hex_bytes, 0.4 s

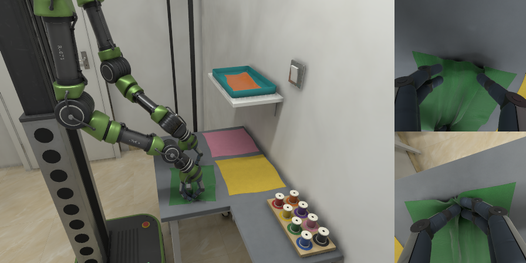R -45 761 803, 0 100 0, -100 0 -1, 0, tips 0 -8 143, 12 8 145, -12 8 145. L -61 744 1001, 0 100 0, 98 0 20, 57, tips 0 37 146, 12 -38 147, -12 -37 147. Base. Camera 777, -2 50 87, 100 3 0

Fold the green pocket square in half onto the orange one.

800800800800800800FFF8008008008008008008008008007FE8607FE800800800B128007B680180083A80280083D801800800800
